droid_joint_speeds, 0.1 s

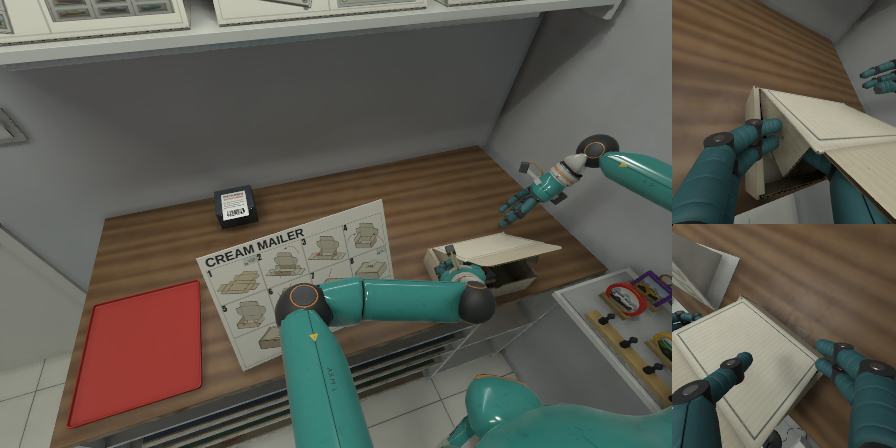R joints 77 83 -60 81 -59 77 -111, 525 -343 1008, 11 48 -87, 59 -73 -33, 69, tips 0 -44 146, 12 43 147, -12 43 147. L joints 92 24 -79 112 -150 73 25, 451 -160 963, 63 -46 -62, -21 -88 44, 0, tips 0 6 141, 12 -10 143, -12 -12 146. Torso joints 469. Base. Camera 142 257 1605, 62 -20 -76, -30 -95 1

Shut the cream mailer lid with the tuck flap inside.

[0.02, -0.23, -0.03, 0.42, -0.24, -0.27, 0.45, 0.38, 0.000, 0.000, 0.000, 0.000, 0.000, 0.000, 0.000, 0.000, 0.000, 0.00, 0.00, 0.00, 0.00, 0.00, 0.00, 0.00, 1.00, 0.000, 0.000, 0.000, 0.000, 0.000, 0.000, 0.000, 0.000, 0.000, 0.000, 0.000, 0.000, 0.00]
